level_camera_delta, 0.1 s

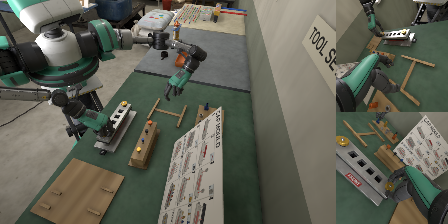R -243 609 492, 1 100 0, 100 -1 -4, 25, tips 15 26 125, 24 66 126, 7 66 126, -10 40 66, -22 39 59. L 55 567 708, 0 100 1, 80 0 60, 63, tips 15 -8 125, 23 -85 126, 6 -86 126, -10 -40 66, -21 -39 59. Base. Camera 702, 3 70 72, 100 -4 0

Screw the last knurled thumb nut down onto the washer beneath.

R500500500500500500481t503531489i497480494m499484494r500500497l501500497 L500500500500500500499t500500500i501499500m500500500r500500499l500500500 B500500500
